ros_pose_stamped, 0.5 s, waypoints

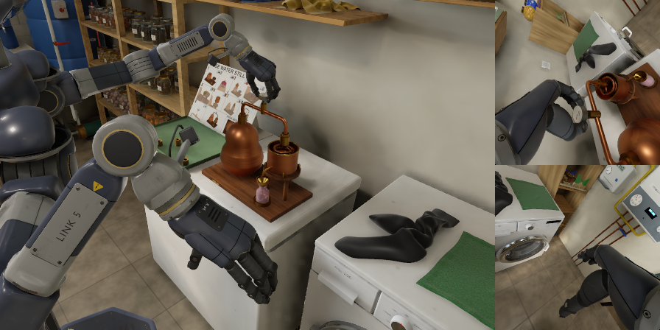R 311 -529 316, 5 1 -100, 71 -70 3, 96, tips 15 -12 123, 21 106 124, 4 106 125, -13 107 122, -28 104 102. L 691 36 339, 34 18 -92, -46 89 0, 29, tips 14 -23 124, 25 -67 125, 7 -68 125, -10 -43 56, -22 -42 51. Base. Camera 169 -837 712, 40 75 -53, 89 -46 2
right_pose: {position: {x: 0.3113, y: -0.5285, z: 0.3161}, orientation: {x: 0.922, y: 0.386, z: 0.023, w: 0.006}}
right_gripper: {position: 0.0960}
right_thumb: {thumb_x: 0.0150, thumb_y: -0.0120, thumb_z: 0.1231}
right_index: {index_x: 0.0211, index_y: 0.1056, index_z: 0.1242}
right_middle: {middle_x: 0.0040, middle_y: 0.1063, middle_z: 0.1253}
right_ring: {ring_x: -0.0125, ring_y: 0.1067, ring_z: 0.1216}
right_little: {little_x: -0.0281, little_y: 0.1044, little_z: 0.1022}
left_pose: {position: {x: 0.6912, y: 0.0359, z: 0.3387}, orientation: {x: -0.234, y: 0.953, z: 0.049, w: 0.188}}
left_gripper: {position: 0.0294}
left_thumb: {thumb_x: 0.0141, thumb_y: -0.0231, thumb_z: 0.1242}
left_index: {index_x: 0.0246, index_y: -0.0666, index_z: 0.1252}
left_middle: {middle_x: 0.0071, middle_y: -0.0683, middle_z: 0.1251}
left_ring: {ring_x: -0.0100, ring_y: -0.0434, ring_z: 0.0558}
left_little: {little_x: -0.0216, little_y: -0.0415, little_z: 0.0513}
base: {forward: 0.0000, left: 0.0000, turn_left: 0.000}

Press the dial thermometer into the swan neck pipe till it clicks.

right_pose: {position: {x: 0.3120, y: -0.5281, z: 0.3161}, orientation: {x: 0.920, y: 0.392, z: 0.020, w: 0.006}}
left_pose: {position: {x: 0.6911, y: 0.0360, z: 0.3226}, orientation: {x: -0.234, y: 0.953, z: 0.049, w: 0.186}}
left_gripper: {position: 0.0149}
left_thumb: {thumb_x: 0.0200, thumb_y: -0.0593, thumb_z: 0.1112}
left_index: {index_x: 0.0214, index_y: -0.0478, index_z: 0.1183}
left_middle: {middle_x: 0.0057, middle_y: -0.0494, middle_z: 0.1171}
left_ring: {ring_x: -0.0103, ring_y: -0.0428, ring_z: 0.0559}
left_little: {little_x: -0.0212, little_y: -0.0415, little_z: 0.0514}
base: {forward: 0.0000, left: 0.0001, turn_left: 0.000}
